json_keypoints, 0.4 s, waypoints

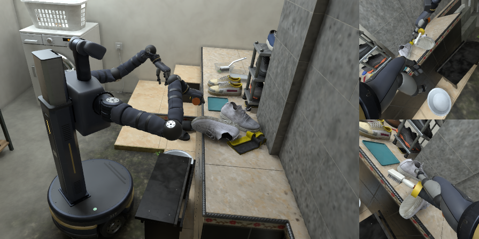R 519 -377 833, 17 -12 -98, 89 -42 20, 0, tips 65 96 79, 22 51 88, 5 47 83, -12 44 78, -29 46 70. L 543 -54 855, -10 -18 -98, -26 95 -14, 34, tips 15 -22 124, 24 -71 126, 7 -71 125, -10 -40 66, -21 -39 60. Base. Camera -497 -1249 1564, 61 60 -53, 73 -69 6
{"right": {"points": [498.2, -362.7, 950.2, 509.7, -372.5, 830.7, 527.4, -380.9, 834.8], "thumb": [64.8, 96.4, 79.3], "index": [21.8, 50.6, 88.2], "middle": [5.1, 47.1, 83.0], "ring": [-11.6, 44.3, 77.7], "little": [-29.2, 46.2, 69.9]}, "left": {"points": [555.5, -32.8, 972.8, 536.1, -28.1, 851.4, 550.5, -79.9, 859.2], "thumb": [15.0, -22.0, 124.4], "index": [23.6, -71.2, 125.6], "middle": [6.7, -71.4, 125.5], "ring": [-10.0, -40.3, 66.2], "little": [-21.1, -38.9, 59.8]}, "base": [0.0, 0.0, 0.000]}

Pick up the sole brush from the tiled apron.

{"right": {"points": [497.8, -362.9, 950.7, 509.3, -372.6, 831.2, 527.0, -381.0, 835.3], "thumb": [64.7, 94.4, 80.3], "index": [22.0, 49.8, 84.8], "middle": [5.1, 46.4, 77.3], "ring": [-11.6, 44.0, 73.4], "little": [-29.3, 46.5, 68.7]}, "left": {"points": [555.6, -32.7, 973.2, 536.3, -28.2, 851.8, 550.7, -79.7, 859.6], "thumb": [15.1, -22.7, 124.5], "index": [23.5, -70.7, 125.7], "ring": [-10.0, -40.4, 65.7], "little": [-21.8, -39.9, 58.8]}, "base": [10.8, -0.3, -0.050]}
